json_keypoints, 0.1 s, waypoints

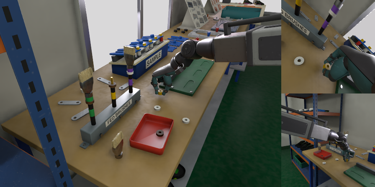R 669 -148 31, 0 1 -100, 100 -1 0, 14, tips 15 32 122, 24 60 122, 6 63 123, -8 29 68, -17 30 59. Camera 382 533 480, 42 -74 -53, -87 -49 0
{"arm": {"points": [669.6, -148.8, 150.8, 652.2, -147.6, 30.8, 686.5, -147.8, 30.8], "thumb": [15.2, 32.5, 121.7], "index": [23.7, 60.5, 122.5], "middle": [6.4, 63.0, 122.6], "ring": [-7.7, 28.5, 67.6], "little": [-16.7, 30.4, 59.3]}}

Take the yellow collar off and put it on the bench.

{"arm": {"points": [668.9, -148.2, 134.0, 658.8, -147.4, 14.0, 678.9, -147.5, 14.0], "thumb": [15.2, 37.5, 120.7], "index": [22.7, 58.5, 122.5], "middle": [6.4, 61.0, 121.6], "ring": [-7.8, 28.0, 65.6], "little": [-16.7, 31.4, 59.3]}}
